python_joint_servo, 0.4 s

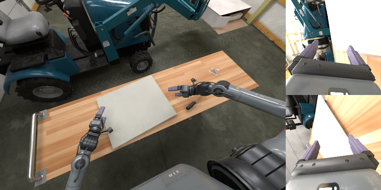R joints -33 81 3 112 -25 10 -45, 424 -359 1079, 48 55 -68, -33 -60 -73, 94. L joints -17 33 -17 124 -9 -35 112, 462 174 1076, 80 -33 -50, -40 31 -86, 94. Torso joints 623. Base. Camera 215 -23 1733, 38 -16 -91, -38 -93 0
right.servo_j([-0.576, 1.417, 0.048, 1.961, -0.444, 0.177, -0.786])
right.gripper.move(0.094)
left.servo_j([-0.303, 0.583, -0.289, 2.168, -0.157, -0.606, 1.949])
left.gripper.move(0.094)
torso.move(0.623)
base.move(0.000, 0.000, 0.000)

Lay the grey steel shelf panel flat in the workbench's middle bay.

right.servo_j([-0.490, 1.309, -0.074, 1.859, -0.349, 0.348, -1.009])
left.servo_j([-0.469, 0.801, -0.177, 2.157, -0.251, -0.229, 1.916])
